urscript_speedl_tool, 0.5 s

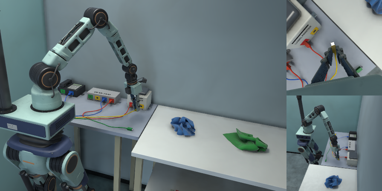R 7 707 1431, 20 97 17, 68 -1 -73, 15. Base. Camera 783, 3 40 92, 100 -7 0

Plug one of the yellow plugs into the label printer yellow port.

speedl(in_tool([0.058, -0.048, 0.059, 0.24, -0.01, -0.89]), a=5)
rq_move(255)
set_base([0.000, 0.000, 0.000])
